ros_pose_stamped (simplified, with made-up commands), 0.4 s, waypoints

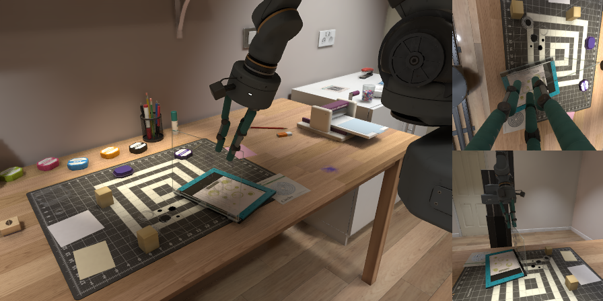R 532 159 190, 32 14 -94, 68 65 33, 26. Camera -11 584 510, 72 -55 -42, -62 -79 -1
pose: {position: {x: 0.5322, y: 0.1594, z: 0.1902}, orientation: {x: 0.396, y: 0.901, z: 0.130, w: 0.123}}
gripper: {position: 0.0255}

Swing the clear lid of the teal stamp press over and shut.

pose: {position: {x: 0.5469, y: 0.0961, z: 0.1641}, orientation: {x: 0.411, y: 0.882, z: 0.225, w: 0.049}}
gripper: {position: 0.0540}
